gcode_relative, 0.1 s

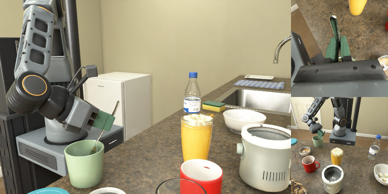R 375 -111 141, 39 78 -49, 90 -44 2, 10. Camera 761 -513 336, -54 81 -24, 83 55 -1

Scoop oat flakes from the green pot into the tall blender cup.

G91 G1 X-0.6 Y-1.1 Z-5.1 A-0.8 B0.6 C0.0 S0.1
